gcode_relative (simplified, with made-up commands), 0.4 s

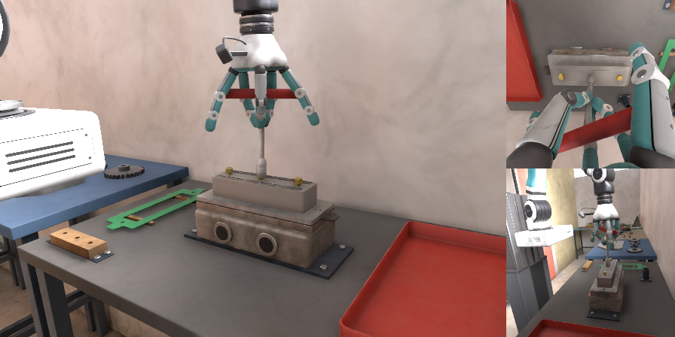R 466 -143 250, 0 0 -100, 80 60 0, 3, tips 0 -9 146, 89 -29 145, 5 7 146, -7 9 147, -94 -31 143. Camera -114 -528 350, 79 55 -27, 56 -83 -4

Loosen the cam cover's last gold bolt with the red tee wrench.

G91 G1 X0.7 Y1.2 Z17.7 A0.1 B0.1 C11.1 S3.0
